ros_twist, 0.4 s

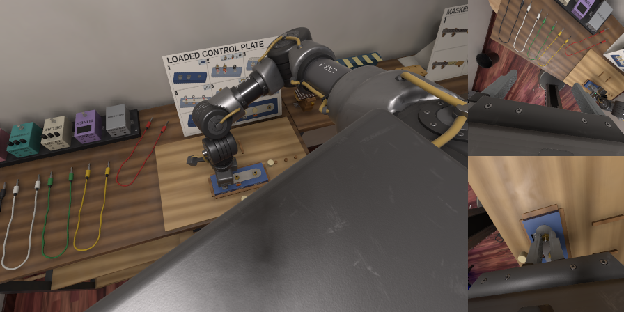R 373 -187 55, 0 0 -100, 92 -38 0, 15. L 577 262 499, 0 0 -100, 0 -100 0, 110. Head -36 60. Camera 104 -38 747, 40 -29 -87, -58 -81 0

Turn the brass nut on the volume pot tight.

right_twist: {linear: {x: 0.000, y: 0.000, z: -0.001}, angular: {x: 0.00, y: 0.00, z: -2.05}}
right_gripper: {position: 0.012}
left_twist: {linear: {x: 0.000, y: 0.000, z: 0.000}, angular: {x: 0.00, y: 0.00, z: 0.00}}
left_gripper: {position: 0.110}
head: {pan: 0.00, tilt: 0.00}
